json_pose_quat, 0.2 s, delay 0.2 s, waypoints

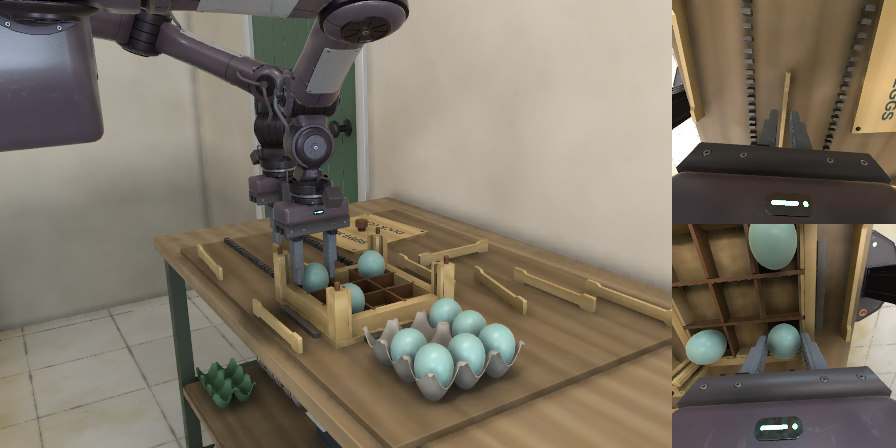R 433 -14 65, 0 1 -100, -100 4 0, 44. L 486 199 65, 0 0 -100, 100 -6 0, 16. Base. Camera -20 -838 416, 50 82 -28, 85 -52 -3
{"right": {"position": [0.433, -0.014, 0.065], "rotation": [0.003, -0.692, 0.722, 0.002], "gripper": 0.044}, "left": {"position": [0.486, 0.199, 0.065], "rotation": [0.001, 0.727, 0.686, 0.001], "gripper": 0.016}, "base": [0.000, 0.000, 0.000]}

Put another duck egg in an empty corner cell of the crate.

{"right": {"position": [0.433, -0.015, 0.064], "rotation": [0.000, -0.692, 0.722, 0.001], "gripper": 0.052}, "left": {"rotation": [-0.002, 0.728, 0.686, 0.003]}}
